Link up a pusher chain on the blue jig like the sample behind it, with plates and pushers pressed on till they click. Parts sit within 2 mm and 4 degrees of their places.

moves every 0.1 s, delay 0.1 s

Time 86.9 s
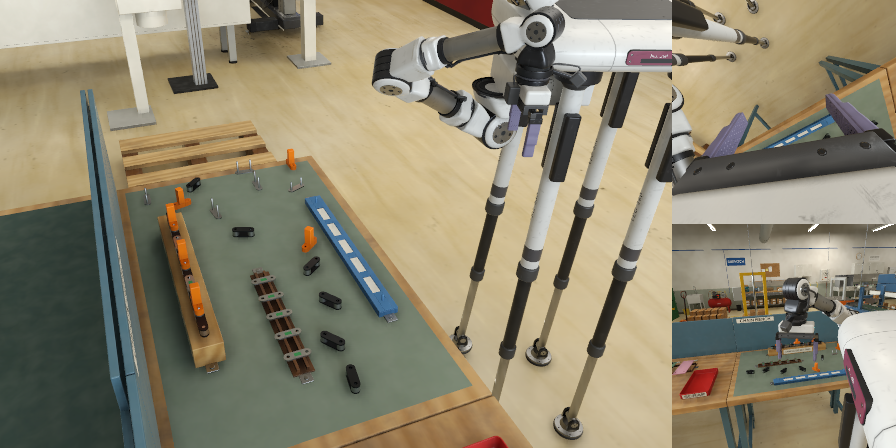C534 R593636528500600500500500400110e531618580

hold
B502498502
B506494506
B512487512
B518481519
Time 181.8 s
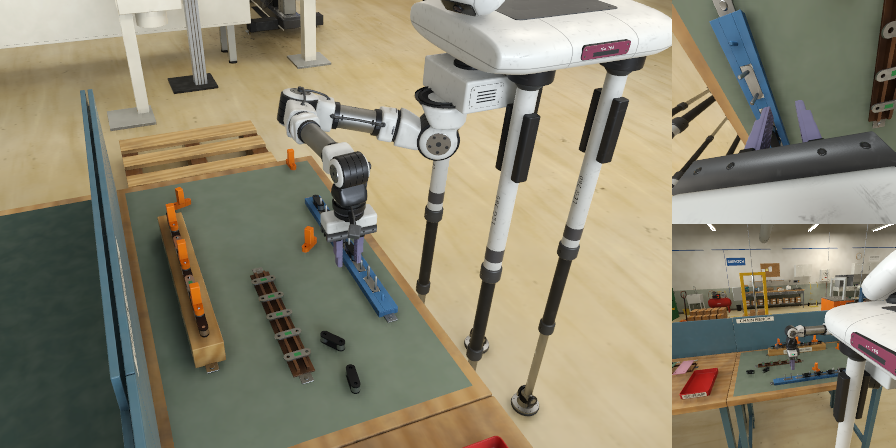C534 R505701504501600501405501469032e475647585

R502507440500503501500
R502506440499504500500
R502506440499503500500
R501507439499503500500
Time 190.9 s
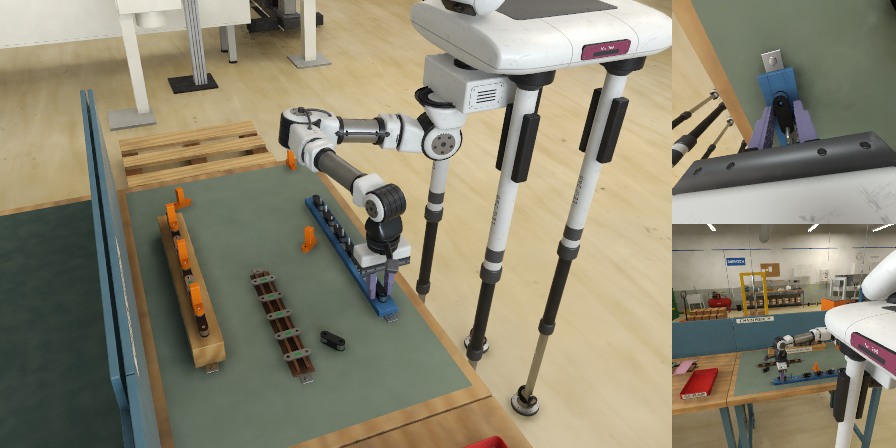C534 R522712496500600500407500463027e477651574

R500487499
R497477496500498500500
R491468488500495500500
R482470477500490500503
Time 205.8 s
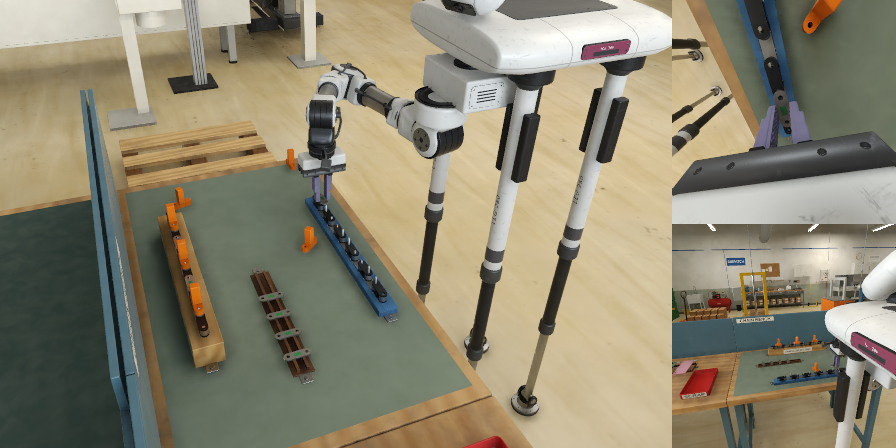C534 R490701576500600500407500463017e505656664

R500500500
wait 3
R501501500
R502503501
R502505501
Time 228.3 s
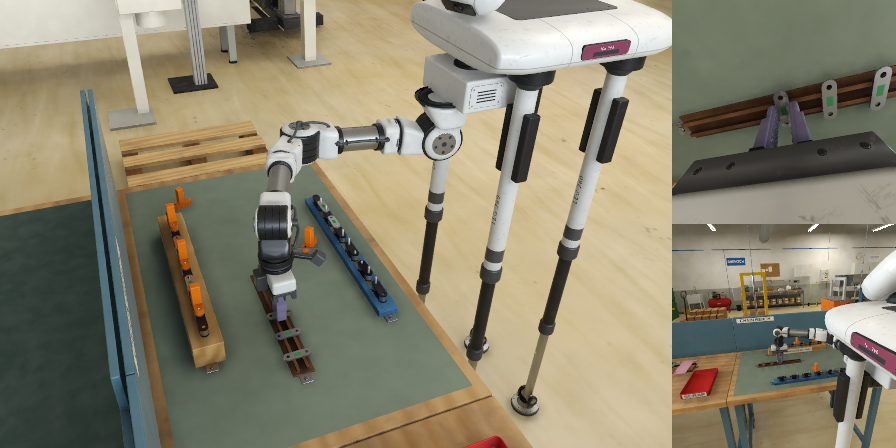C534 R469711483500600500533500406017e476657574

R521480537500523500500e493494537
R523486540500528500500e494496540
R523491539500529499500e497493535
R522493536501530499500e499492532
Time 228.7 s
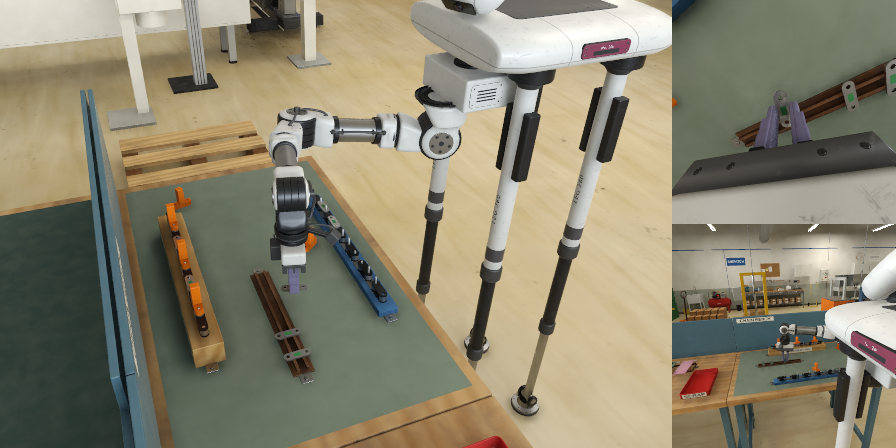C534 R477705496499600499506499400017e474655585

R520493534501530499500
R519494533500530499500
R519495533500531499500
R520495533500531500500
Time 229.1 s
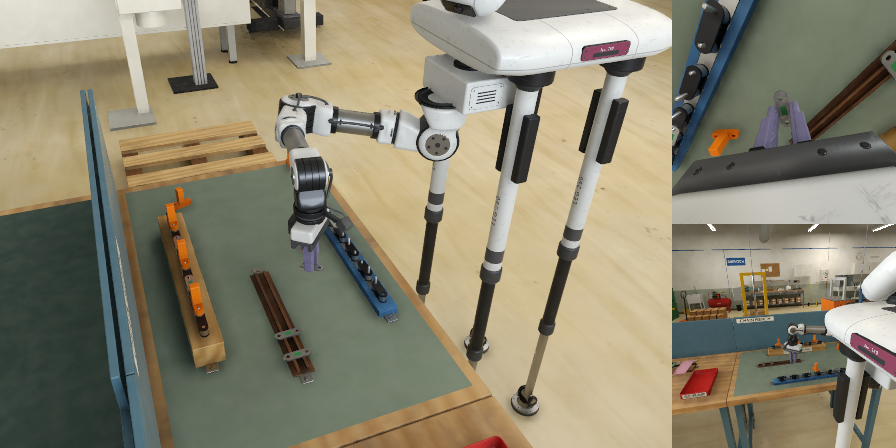C534 R487702512500600500459500409017e474651602

R520495533501530500500
R521495535501530500500
R521496536500530499500
R522499537500527499500
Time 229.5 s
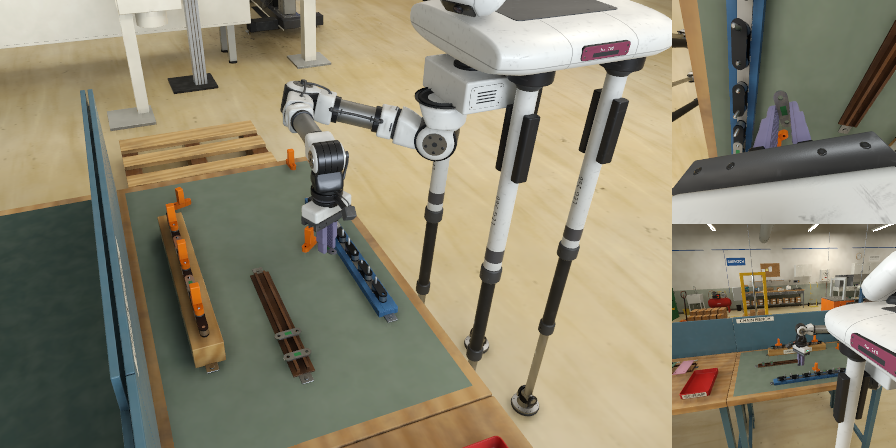C534 R496700526499600500424500435017e477646616

R521502536500523499500
R517503530500517500500
R512503521500511500500
R507502510
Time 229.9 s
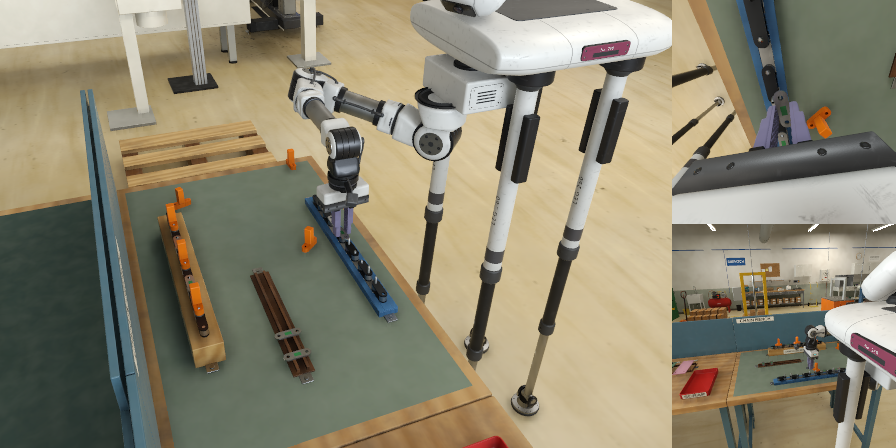C534 R503700539500600499409499459017e481645626

R502501503
R500500500501500500500
hold
hold
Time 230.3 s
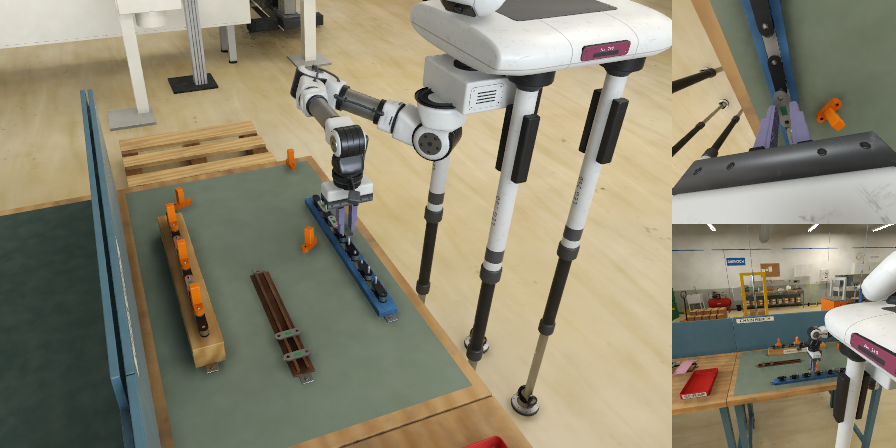C534 R505701541500600500407500463017e481644628

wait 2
R500501500
R499504499
R499505499
R500505500
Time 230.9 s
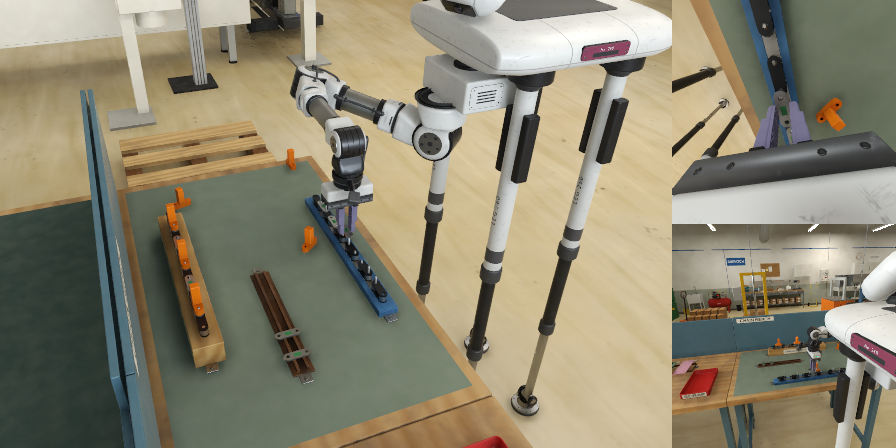C534 R505701541500600500407500463017e481645628

R501505500
R500506500
R500506500
R500506500
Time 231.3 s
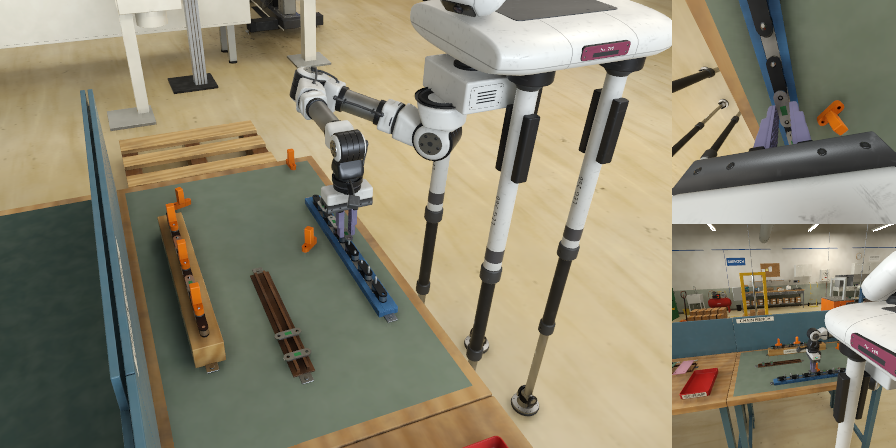C534 R505704541500600500407500463017e481646627

R500505500
R500505500
R500504500
hold
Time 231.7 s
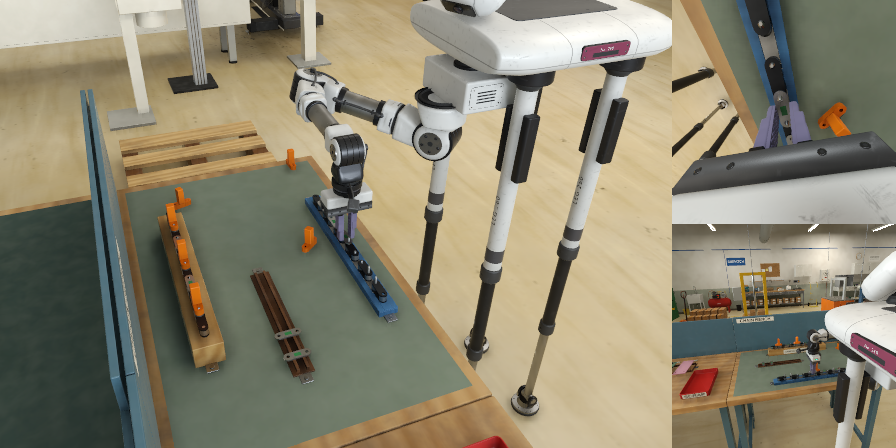C534 R505706541500600500407500463017e481647627

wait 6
R500500500500500500510
hold
hold
hold
hold
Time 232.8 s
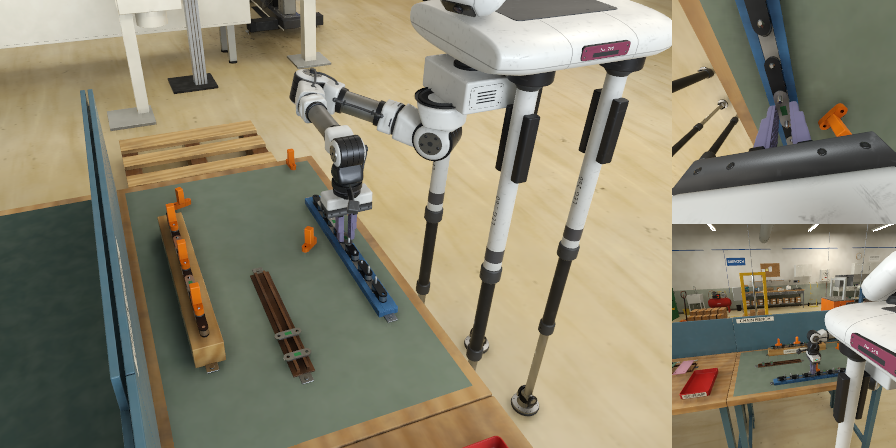C534 R505707541500600500407500463027e481647627

hold
R500499500
R500496500
R500495500500500500473
hold
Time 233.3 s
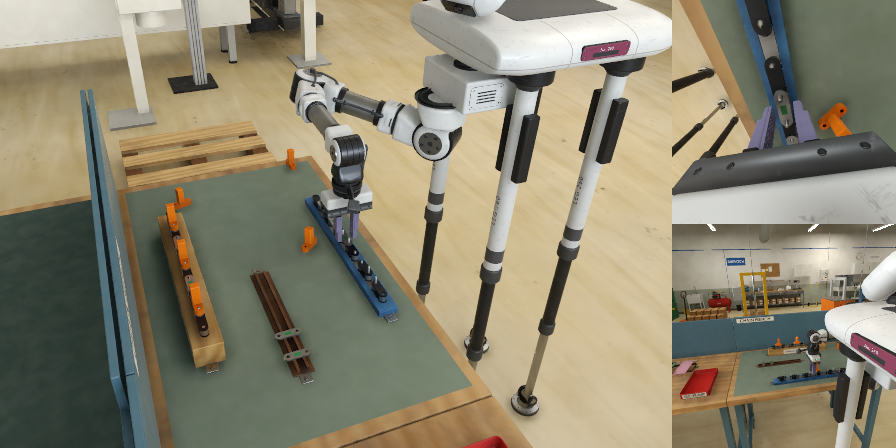C534 R505706541500600500407500463027e481646627

R500499500
Re498505501
hold
hold
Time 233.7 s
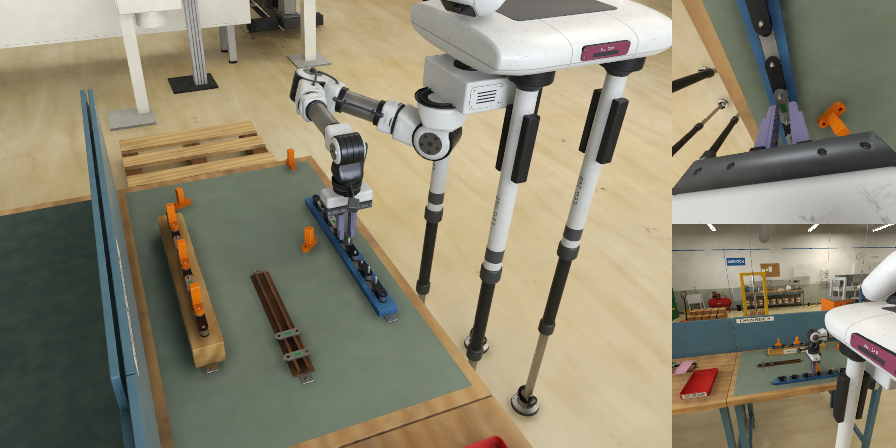C534 R505705541500600500407500463001e480648627

R500500500500500500500
hold
R500502500
R500506500
R500508500
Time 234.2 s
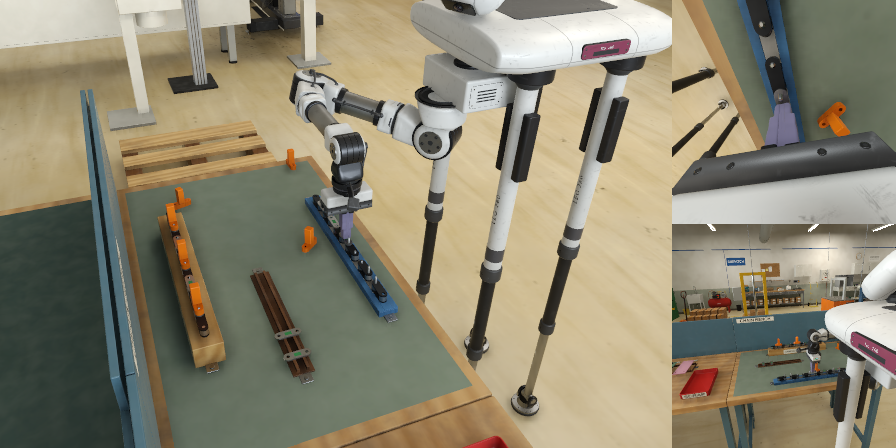C534 R505706541500600500407500463000e480648627

R500509500
R500512500
R500516500
R500517500
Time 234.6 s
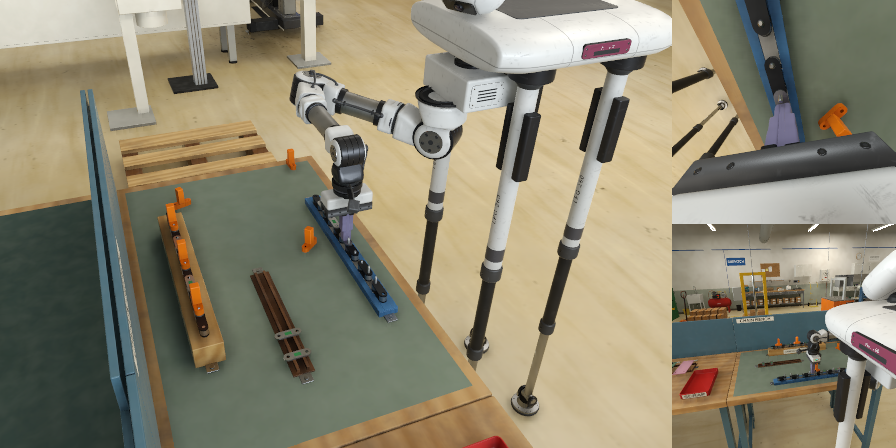C534 R505706541499600500407499463000e480648627

hold
hold
R500511500
R500506500
R500502500
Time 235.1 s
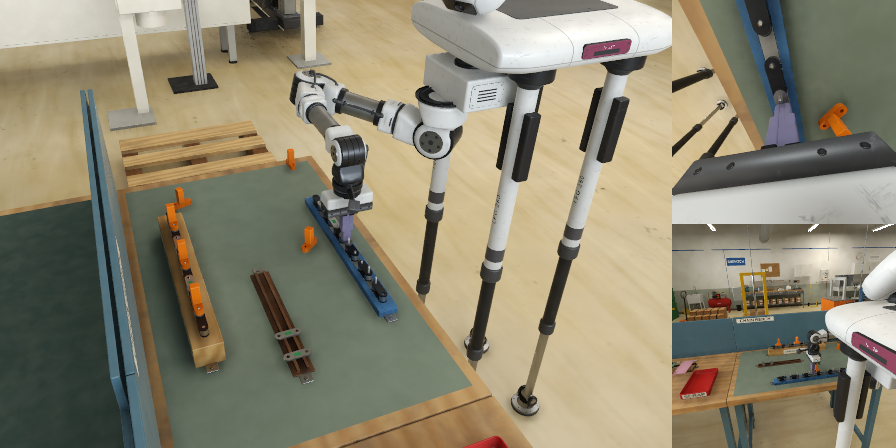C534 R505706541499600500407500463000e480648627

R500497500
R499487498
R498478495500498500500
R493472483500493500500
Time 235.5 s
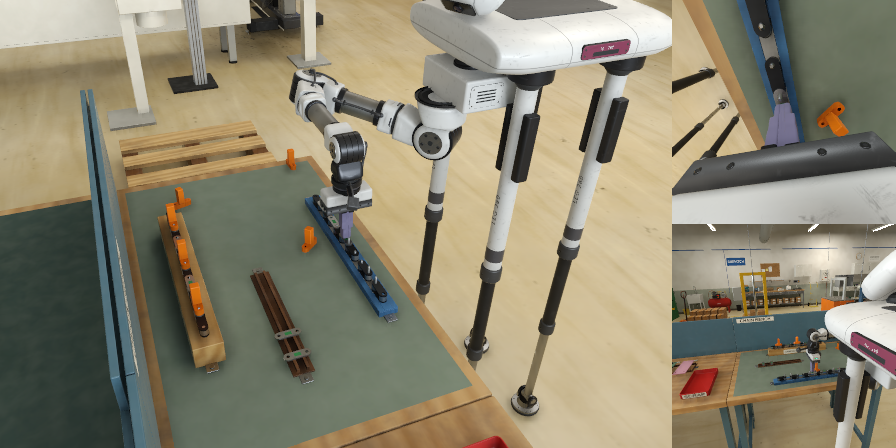C534 R504703540500600500407500463000e481647627

R488472469500487500510
R483484458500480500507
R481498453500474500512
R481507454500472500500
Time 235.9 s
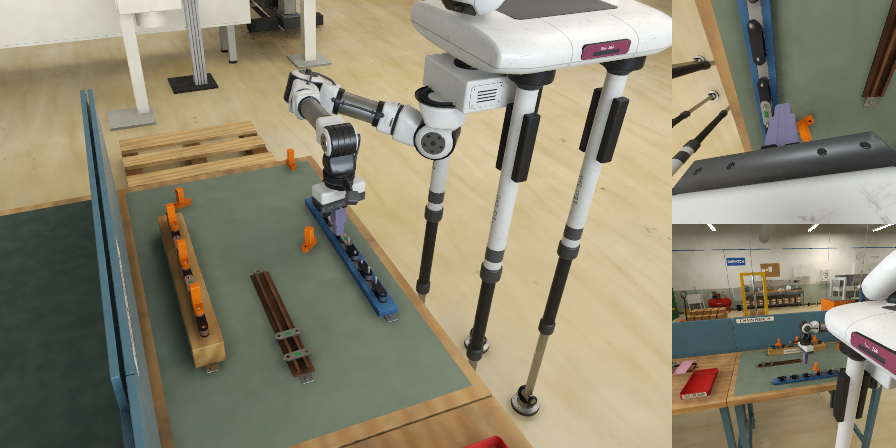C534 R498695525500600500421500439000e477644611

R483509457499471500522
R484509459499471500500
R484509461500471501517
R484509462500471501500
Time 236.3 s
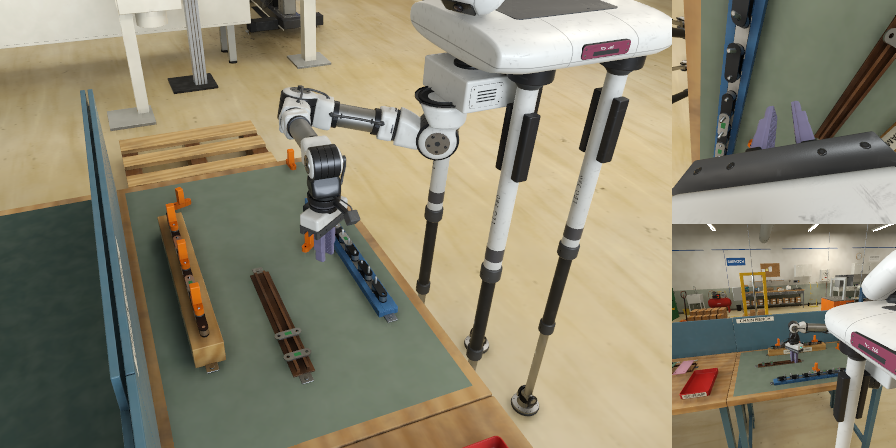C534 R490698507500600500452501412031e474649595

R484510462499471500503
R484510461499471500500
R483509460499472501500
R483510457500472501500
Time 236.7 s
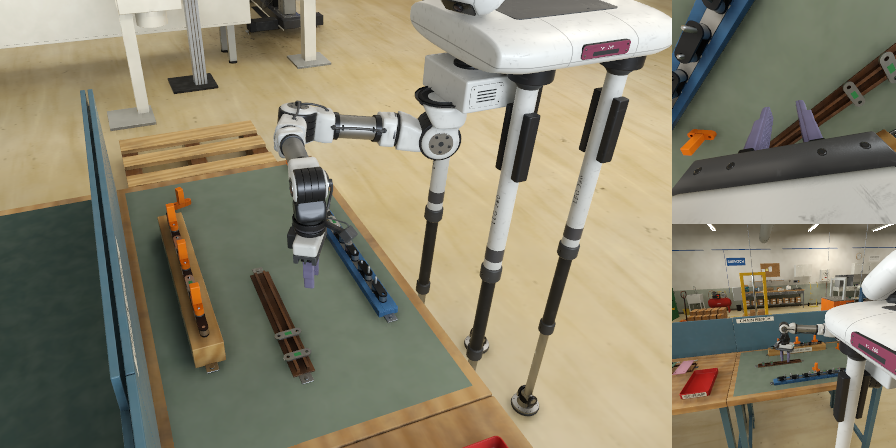C534 R484702491500600500492500400034e475652580

R482510455500472500500
R483510456500475500500
R483510460499479501500
R487508469499486501500
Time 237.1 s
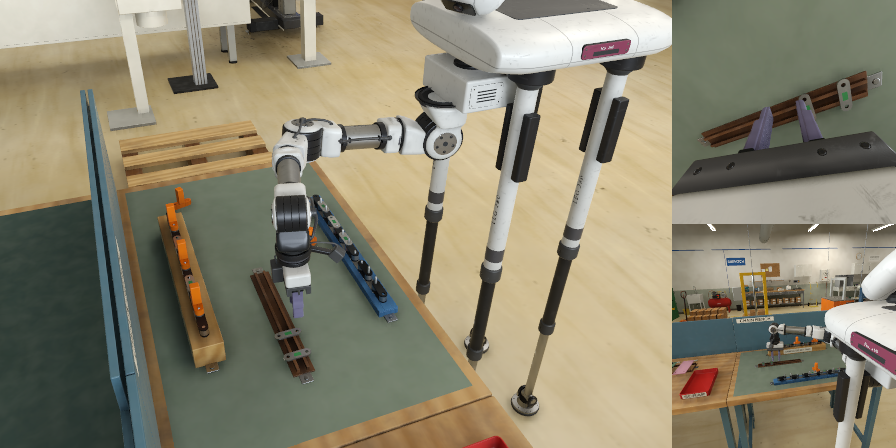C534 R476705473500600501528501404034e480655562

R491505479499492500500
R495503489499496500500
hold
hold
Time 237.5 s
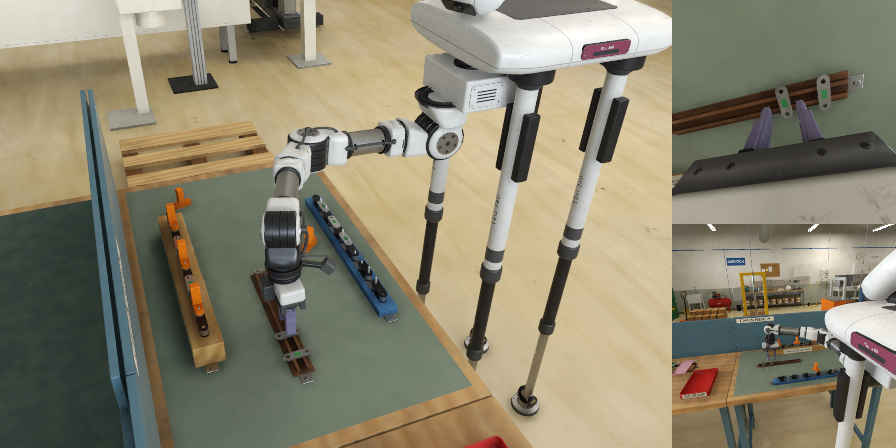C534 R474707468501600500535500406034e482656557

hold
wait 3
R500506500500499500500
R500513500
R500515500500499500500
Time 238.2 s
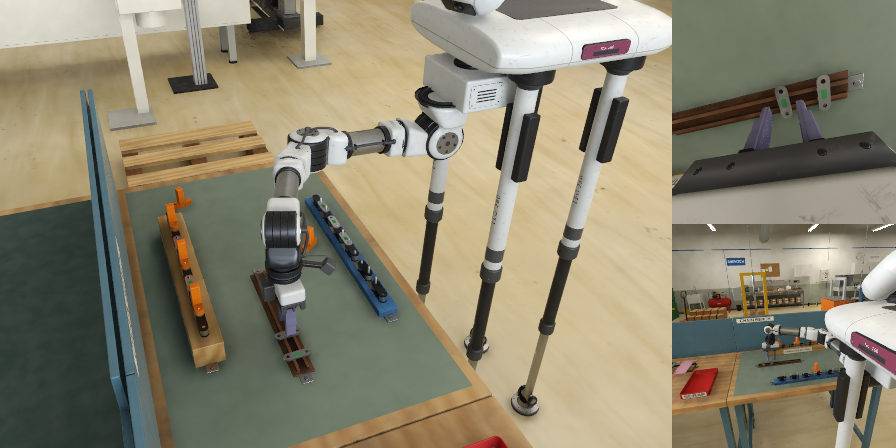C534 R474709468500600500536500407034e482657557

R500511500
R500507500
R500504500
R500502500
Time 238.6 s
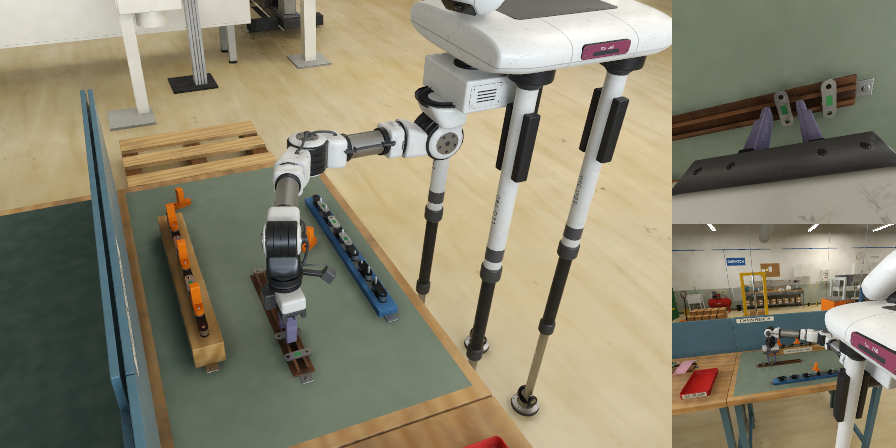C534 R474713468500600500536500407034e482659557

hold
R500501500500500500466
hold
hold
hold
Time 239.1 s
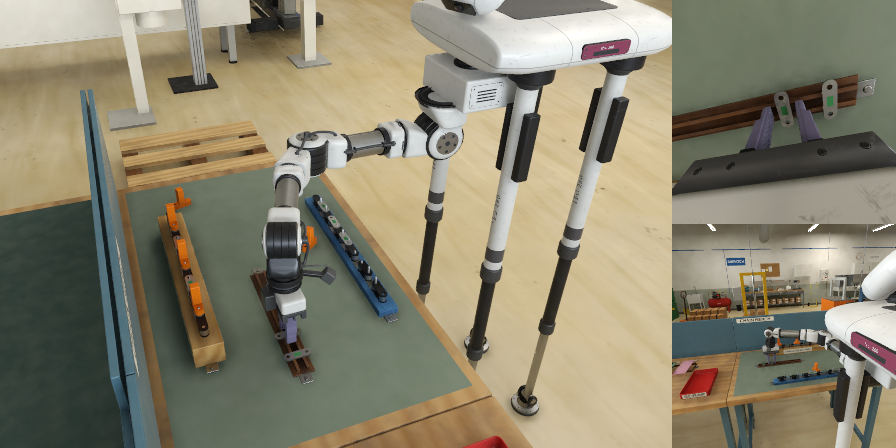C534 R474713468500600500536500407018e482659557

hold
hold
hold
hold
R504493506500503500500
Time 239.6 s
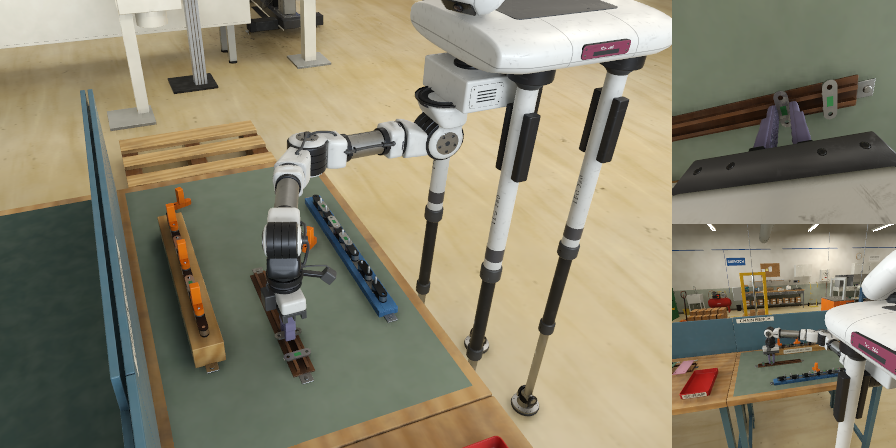C534 R474713468500600500536500407017e482659557

R510485514500507500500
R517481527500516500500
R523482536500523500500
R524487538501528500500
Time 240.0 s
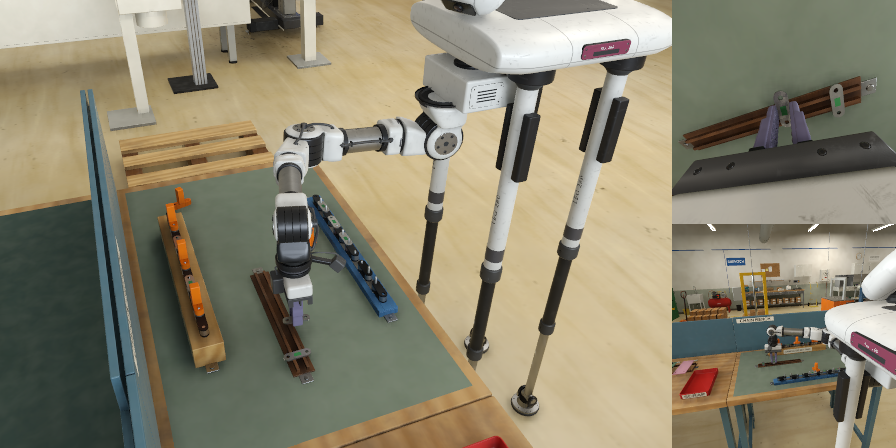C534 R480706477499600499516499401017e478655567

R524492536501530499500e491499532
R522495533500530499500e493500528
R521496531500530499500e495496526
R520496530500530499500
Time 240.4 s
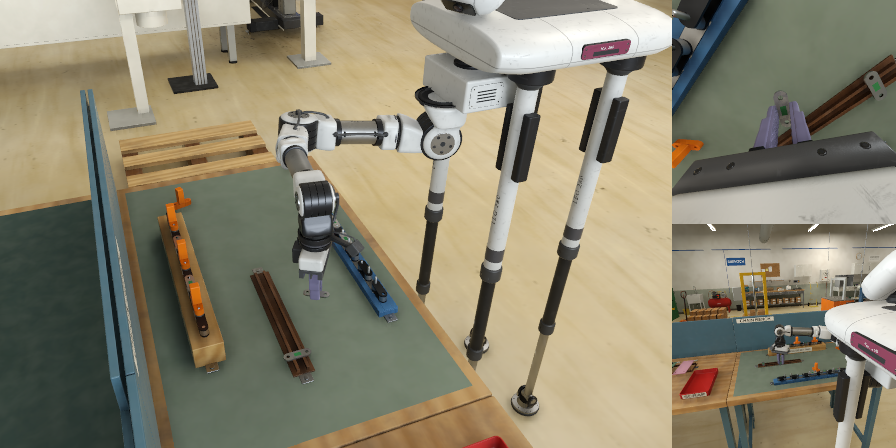C534 R490704491500600500474499403017e475653580

R520496530500530499500
R520497531501530500500
R521497531501530500500
R522497532500530500500
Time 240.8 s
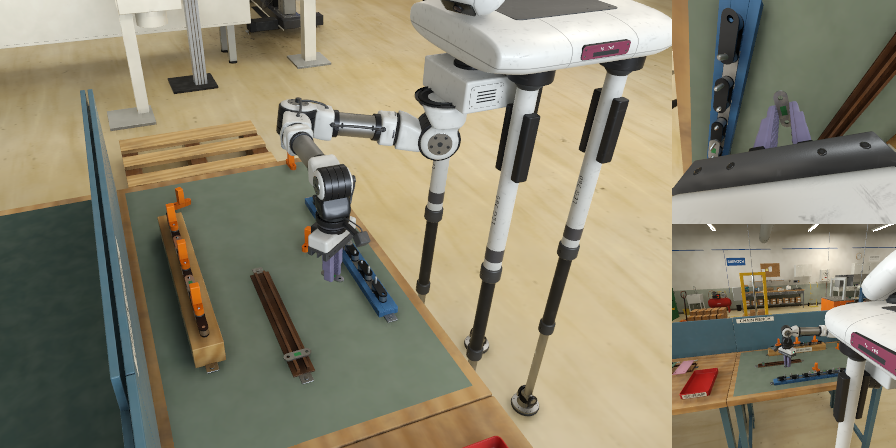C534 R497703502499600500440500420017e474651588

R522498534500530499500
R523500535500528499500
R522503534501524499500
R518504527501517500500
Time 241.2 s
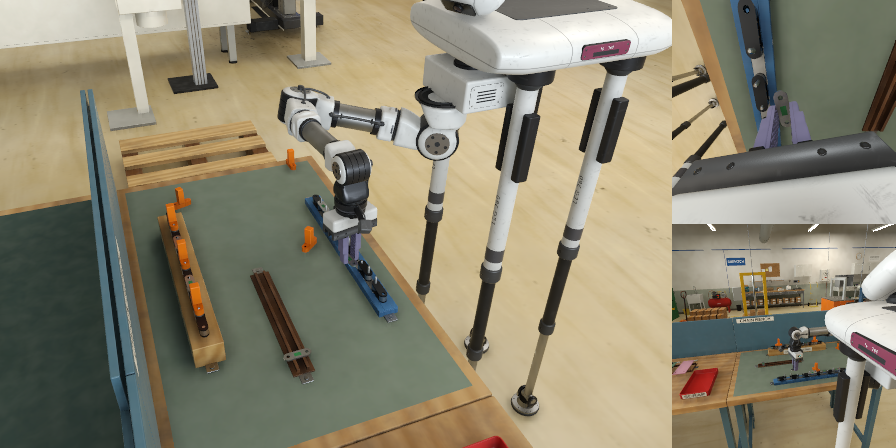C534 R508703518500600500411500454017e475647602

R513504519500511500500
R507502510
R502501504
hold
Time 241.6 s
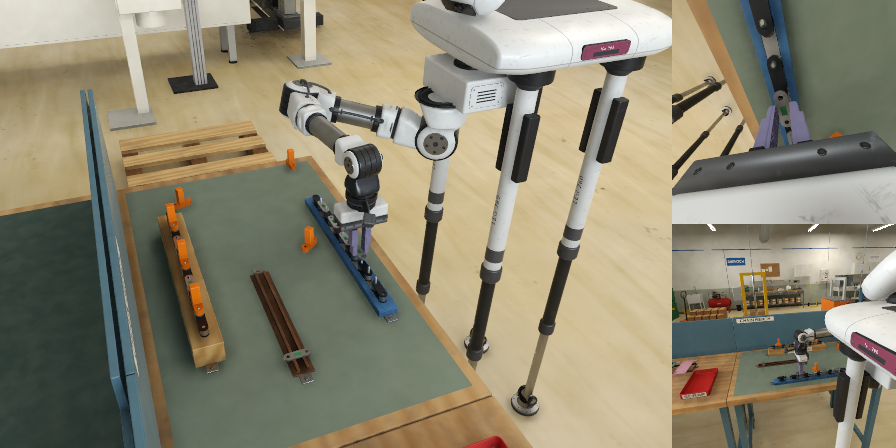C534 R512704524500600500407500463017e476646606

hold
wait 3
R500501499
R499503499
R499504499
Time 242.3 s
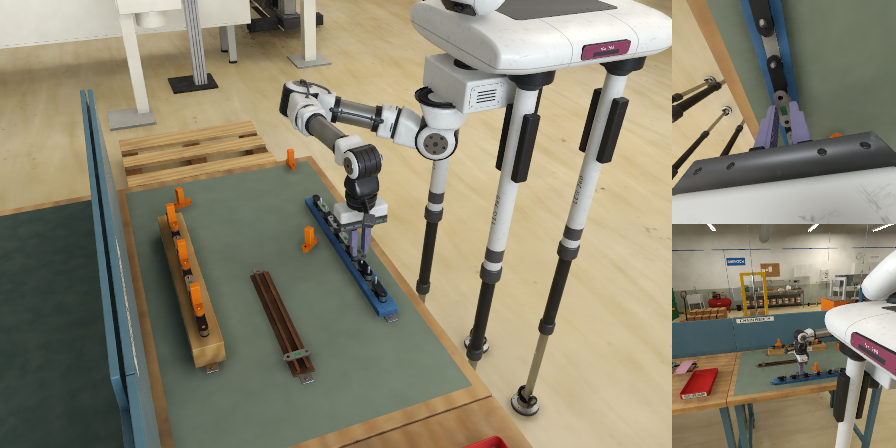C534 R512704523500600500407500463017e475647605

R499505500
R500505500
R500505500
R500503500
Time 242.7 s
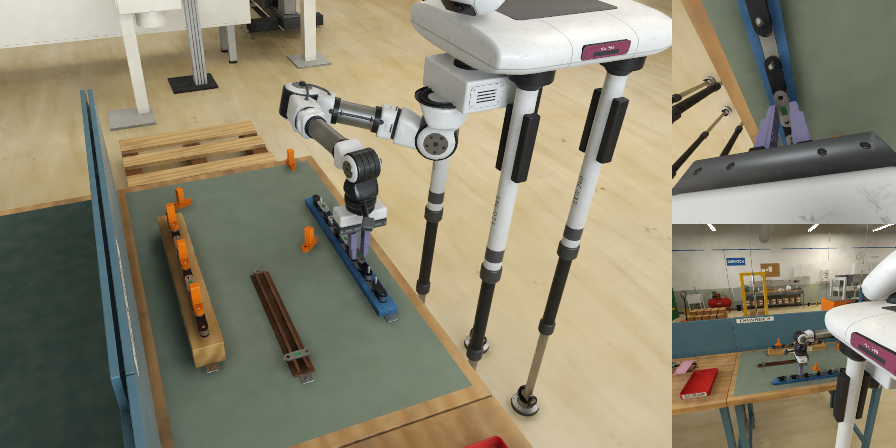C534 R511706523500600500407500463017e475647605

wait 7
R500500500500500500510
hold
hold
hold
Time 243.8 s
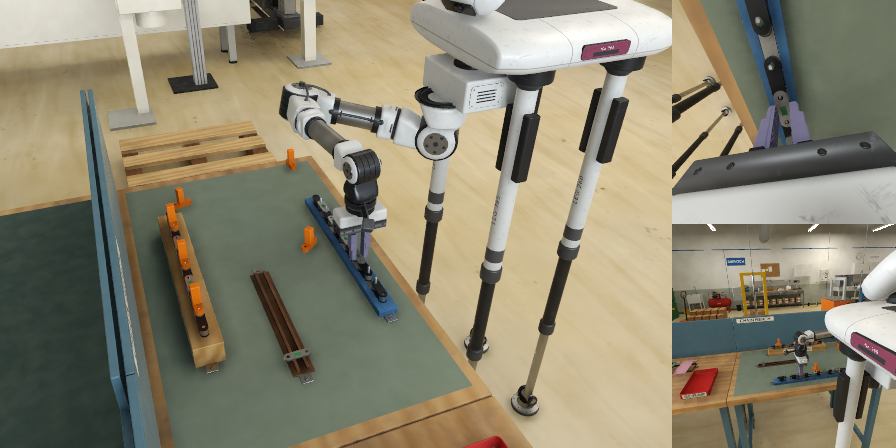C534 R511707523500600500407500463017e475648605

hold
hold
R500499500
R500496499
R500495499500500500473
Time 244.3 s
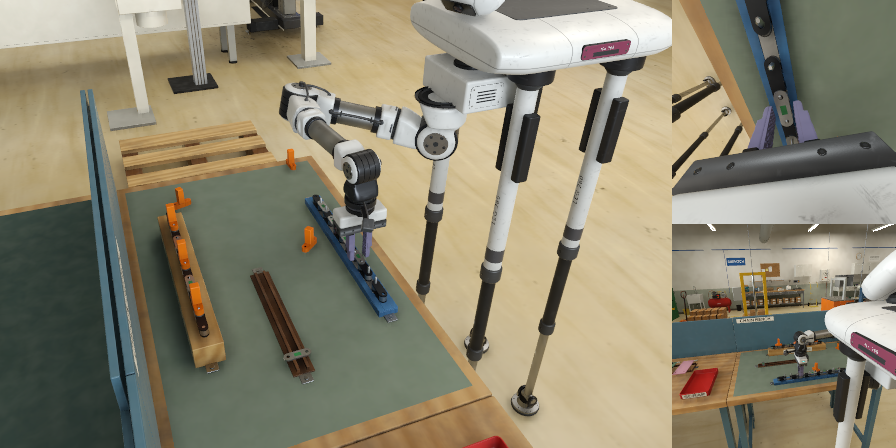C534 R511706523500600500407500463027e475647605

hold
hold
hold
hold
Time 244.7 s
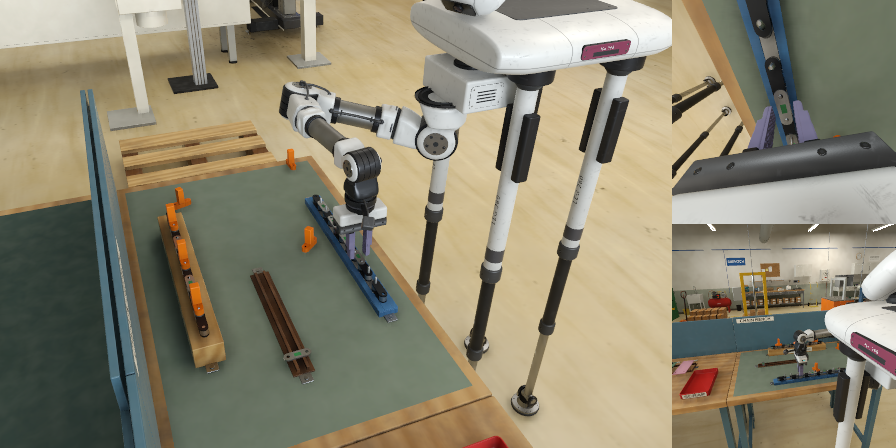C534 R511705523500600500407500463014e475647605

hold
hold
hold
R500502500
R500505500
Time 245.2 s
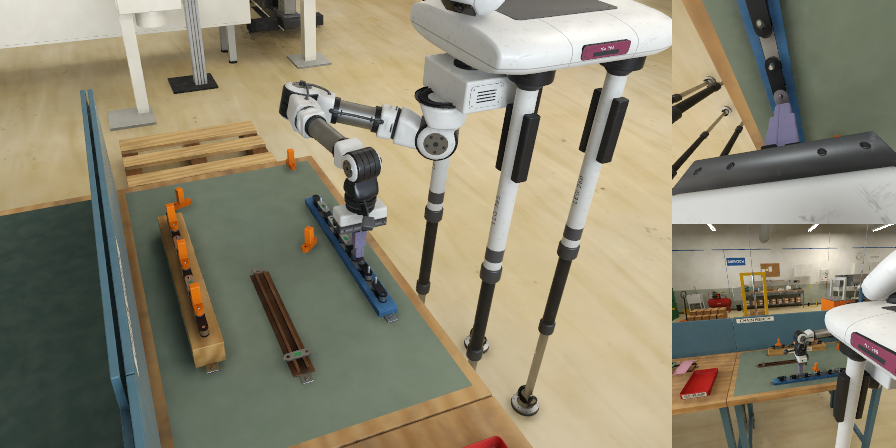C534 R511705523500600500407500463000e475647605

R500508500
R500509500
R500512500
R500516500
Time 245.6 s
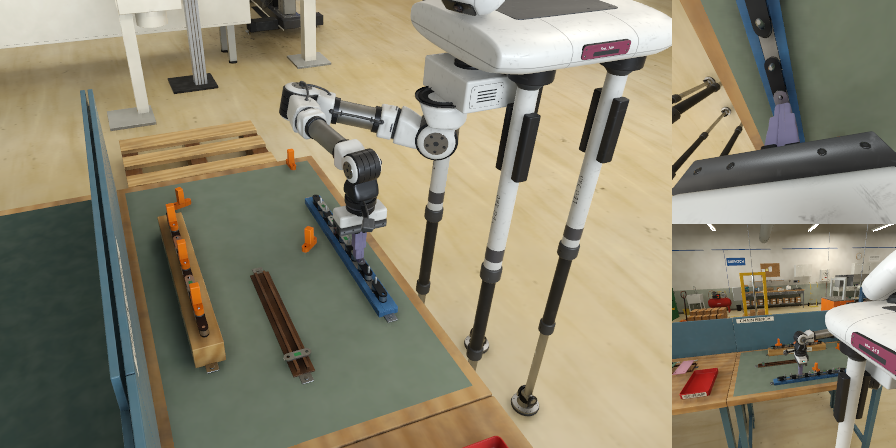C534 R511706523499600499407499463000e475648605

R500517500
hold
hold
R500511500e498509500
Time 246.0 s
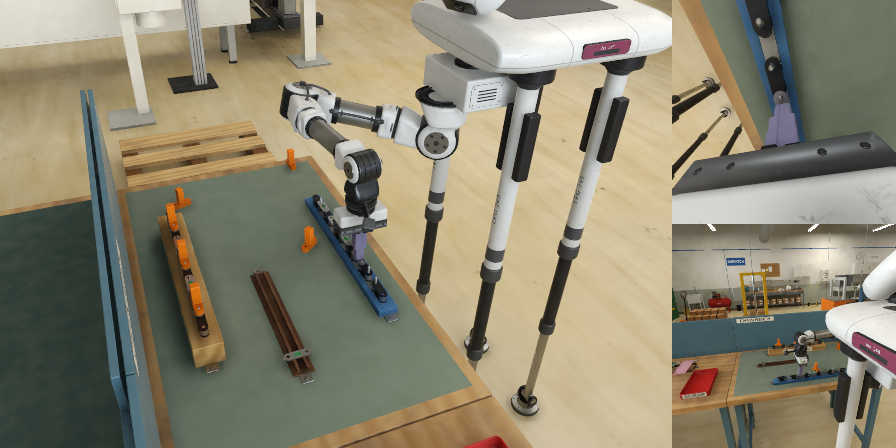C534 R511707523499600499407499463000e475648605

R500506500
R500502500
R499497499
R497489493500498500500
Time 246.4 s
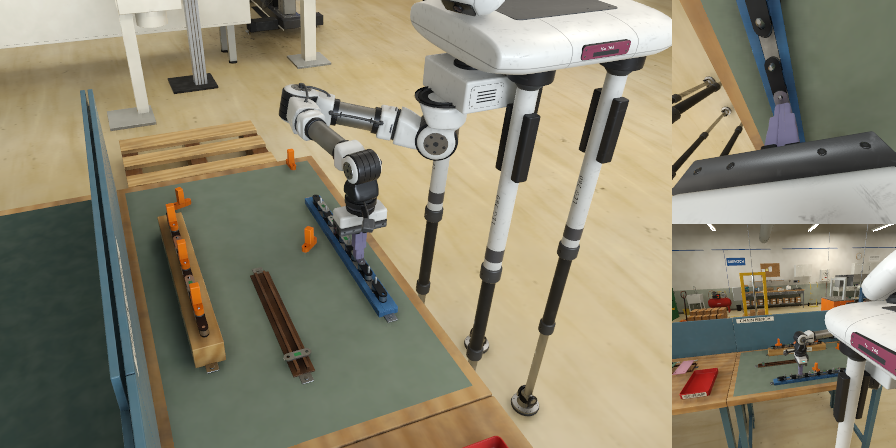C534 R511706523500600500407500463000e475648605

R493483484500494500500
R487485469500485500500
R481491457500477500510
R479498453500472500500
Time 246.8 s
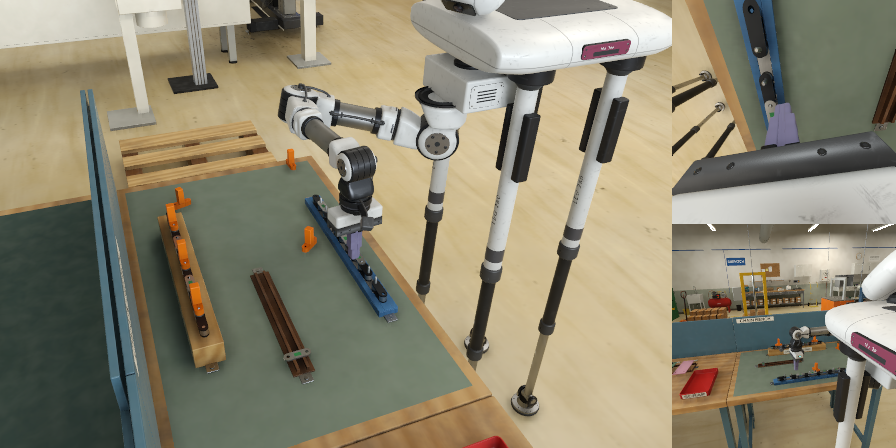C534 R507701514500600500414500450000e475647600

R480503455500470500519
R481505458500470500500
R482506460500470501510
R483506461500469501500
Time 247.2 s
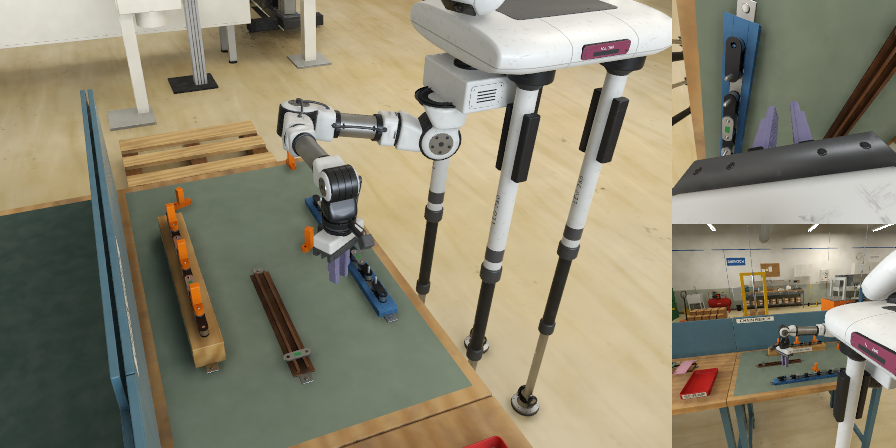C534 R499701496501600500442501419026e475650583

R483505462499469500505
R482505462499470500500
R482506461499470500500
R482506458500469501500
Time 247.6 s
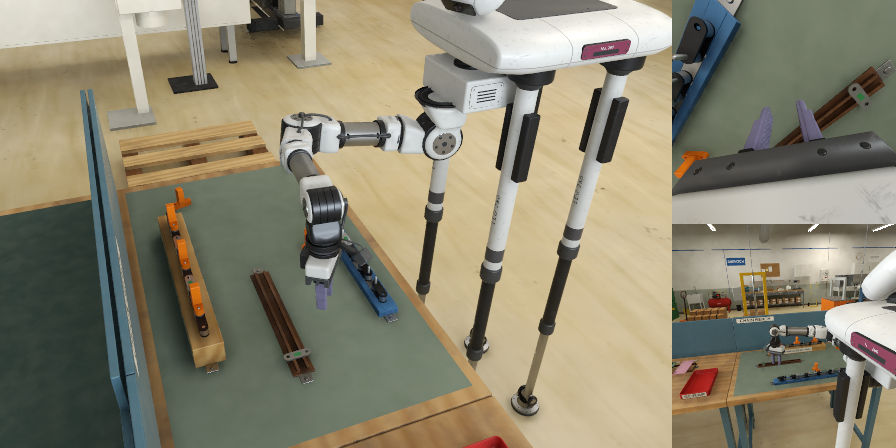C534 R490704478501600500488500401034e479653566

R481506457500470501500
R480505456499473500500
R481505458499476500500
R485505466499483501500
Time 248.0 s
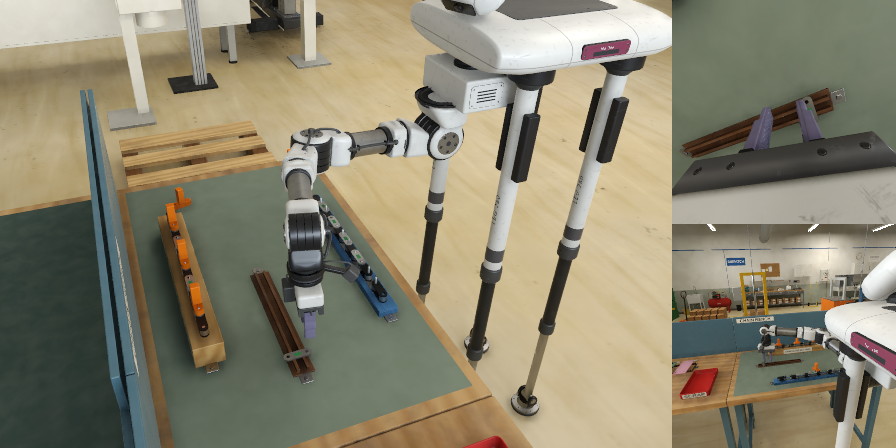C534 R482706460501600500527500404034e487655549

R490504477499490501500
R494502488
R498500496500498500500
hold
